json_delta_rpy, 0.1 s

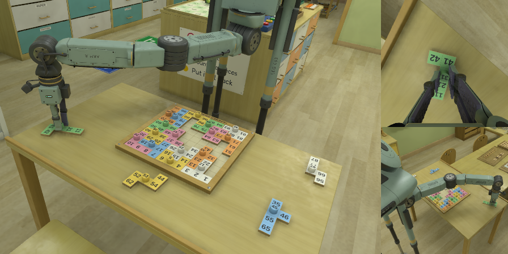R 749 -460 29, 0 0 -100, -90 -44 0, 19. Base. Camera 1390 178 603, -79 -24 -56, -34 94 8

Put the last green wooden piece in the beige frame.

{"arm": {"position": {"x": -0.6, "y": 0.9, "z": 8.5}, "rotation": {"roll": 0.0, "pitch": 0.0, "yaw": -0.5}, "grip": 0.09}}
